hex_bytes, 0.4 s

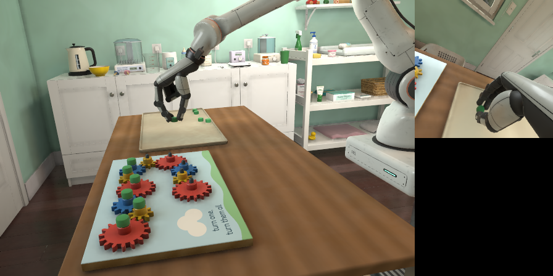R -124 251 1020, 1 100 0, -98 1 19, 13, tips 21 48 176, 34 82 178, 9 82 177, -14 60 80, -31 59 72. Base. Camera 348, -2 31 95, 100 5 0

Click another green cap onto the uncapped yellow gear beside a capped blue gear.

CA581E8048007F76F8FFF800800800800800800800800800800800800800800800800800800
